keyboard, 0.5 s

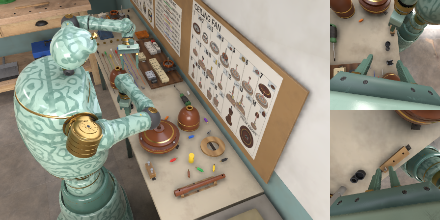R -199 1055 1068, 0 100 -1, -13 -1 -99, 22. L -194 906 1274, 5 87 -50, -99 0 -11, 66. Base. Camera 1103, 0 70 72, 100 1 0

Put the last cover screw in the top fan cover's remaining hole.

R> f16
